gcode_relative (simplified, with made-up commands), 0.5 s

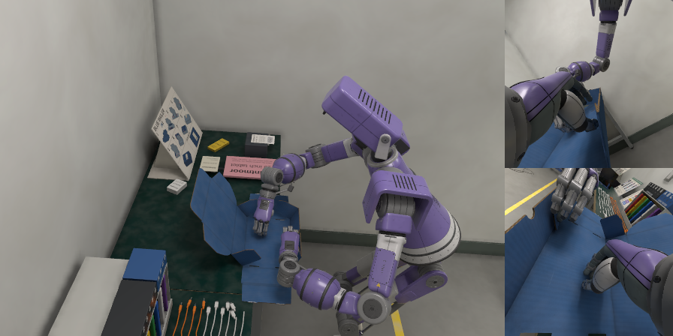R 466 -40 798, 1 0 -100, 24 97 0, 10, tips 14 34 124, 21 59 125, 4 59 125, -12 60 122. L 363 58 839, -1 -71 -71, 1 71 -71, 41, tips 14 -20 124, 21 -75 125, 4 -75 125, -12 -76 122. Base. Camera 479 1323 2065, 3 -82 -58, -100 -6 4

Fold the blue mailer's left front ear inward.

T1 G91 G1 X0.0 Y0.0 Z0.0 A0.0 B0.0 C0.0 S11.3
T1 M100 (thumb) 1.1 0.4 0.5
T2 G91 G1 X20.4 Y17.1 Z14.0 A0.0 B-0.1 C0.2 S41.4
T2 M100 (thumb) 1.1 1.2 -0.2
